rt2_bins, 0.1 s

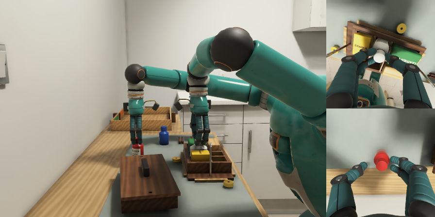R 626 -115 914, -1 0 -100, -2 100 0, 52, tips 0 -40 146, 12 29 146, -12 30 147. L 414 -22 932, 0 3 -100, 25 -97 -3, 16, tips 0 16 145, 12 -17 146, -12 -17 146. Base. Camera 512 904 1197, 2 -99 -17, -100 -1 -2

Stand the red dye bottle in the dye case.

0 128 128 128 128 128 128 185 128 130 128 128 128 128 128 128 128 128 128 125 128 128 128 253 128 128 128 128 128 128 128 128 128 128 128 128
